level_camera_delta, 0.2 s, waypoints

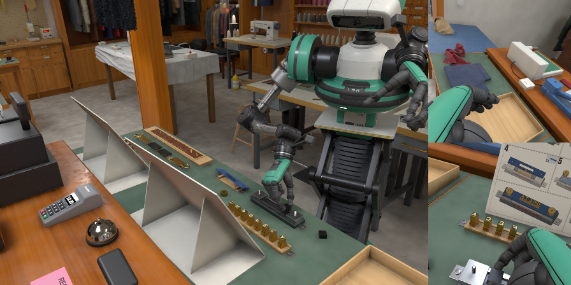R 185 612 862, 25 90 -36, -81 0 -59, 6, tips 15 32 124, 15 62 125, 7 45 62, -10 43 55, -22 42 51. L 371 274 724, -73 63 -27, -38 -4 92, 96, tips 15 12 123, 21 -106 124, 4 -106 125, -13 -107 122, -28 -104 102. Camera 1499, -2 42 91, 100 5 0

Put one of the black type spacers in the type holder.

R500506500500500500494t501514496i502487496m500500500r500500500l500500500 L500500500
